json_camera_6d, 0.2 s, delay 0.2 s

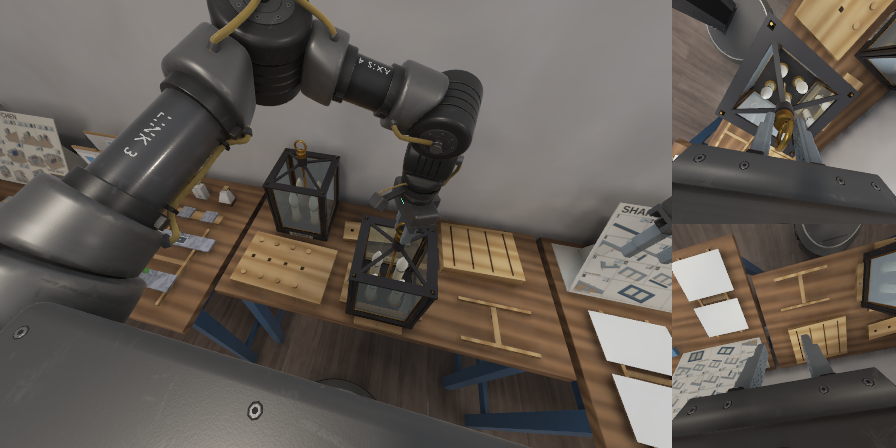R 563 52 450, 0 62 79, -97 -18 15, 48. L 149 19 556, 0 62 78, -17 -77 61, 27. Base. Head 14 52. Camera 769, 0 -62 -79
{"right": {"position": [0.563, 0.052, 0.450], "rotation": [-0.236, 0.766, -0.598, -0.972, -0.184, 0.147], "gripper": 0.048}, "left": {"position": [0.149, 0.019, 0.556], "rotation": [-0.986, 0.130, -0.106, -0.168, -0.774, 0.611], "gripper": 0.027}, "base": [0.000, 0.000, 0.000], "head": [0.249, 0.907]}

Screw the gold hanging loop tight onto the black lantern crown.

{"right": {"position": [0.563, 0.052, 0.450], "rotation": [-0.236, 0.765, -0.599, -0.972, -0.184, 0.148], "gripper": 0.048}, "left": {"position": [0.150, 0.021, 0.558], "rotation": [-0.897, -0.346, 0.275, 0.442, -0.703, 0.556], "gripper": 0.017}, "base": [0.000, 0.000, 0.000], "head": [0.249, 0.907]}
